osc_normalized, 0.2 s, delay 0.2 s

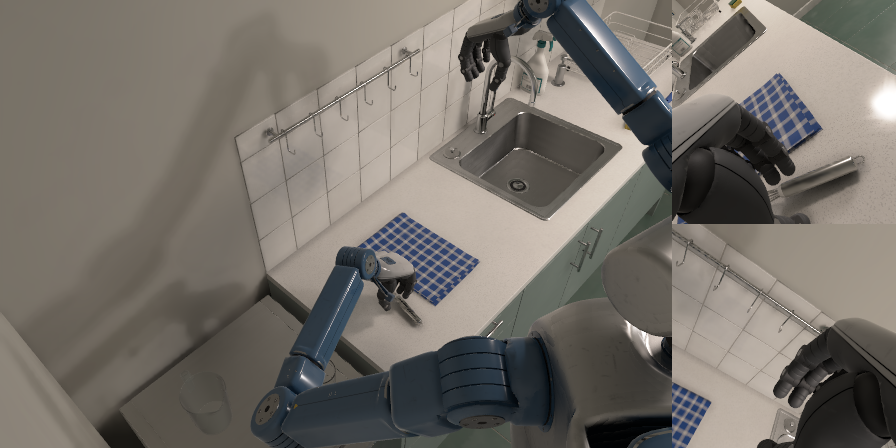R 910 111 615, -1 0 -100, 76 65 -1, 50, tips 22 31 176, 30 102 178, 6 103 178, -18 103 173, -39 106 155. L 642 338 70, 0 0 -100, -68 74 0, 46, tips 21 -33 177, 30 -100 178, 6 -100 178, -18 -101 173, -39 -103 155. Camera -367 419 1425, 70 5 -72, 1 -100 -6

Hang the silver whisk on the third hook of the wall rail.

[0.002, 0.000, -0.001, 0.000, 0.000, 0.000, 0.26, 0.000, 0.000, 0.000, 0.000, 0.000, 0.000, 0.000, 0.000, 0.000, 0.000, 0.000, 0.000, 0.000, 0.000, 0.000, 0.012, -0.063, -0.088, 0.004, 0.002, -0.098, 0.40, -0.005, 0.061, 0.013, 0.000, -0.025, 0.006, 0.000, -0.003, 0.006, 0.000, 0.000, 0.000, 0.000, 0.000, 0.000]
